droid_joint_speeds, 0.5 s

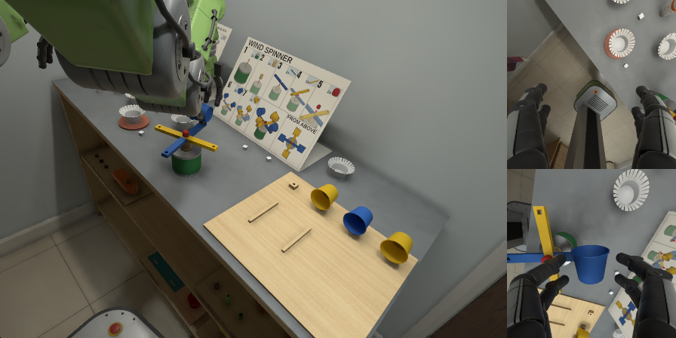R joints -33 41 0 64 130 134 152, 547 107 161, 1 0 -100, 98 20 1, 73, tips 19 -45 147, 18 44 146, -18 45 146, -18 -45 146. L joints 34 -35 89 61 113 156 -151, 374 395 233, 0 0 -100, 64 -77 0, 126, tips 18 74 147, 18 -74 147, -18 -74 147, -18 74 147. Torso joints 806. Base. Camera -10 -399 568, 67 38 -63, 57 -81 12

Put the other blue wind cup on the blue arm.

[0.28, -0.41, 0.44, 0.27, -0.52, 0.66, -1.17, 0.42, 0.000, 0.000, 0.000, 0.000, 0.000, 0.000, 0.000, 0.000, 0.000, 0.000, 0.000, 0.000, 0.00, 0.00, 0.00, 0.00, 0.00, 0.00, 0.00, 0.00, 0.000, 0.000, 0.000, 0.000, 0.000, 0.000, 0.000, 0.000, 0.000, 0.000, 0.000, 0.000, 0.000, 0.000, 0.000, 0.000]
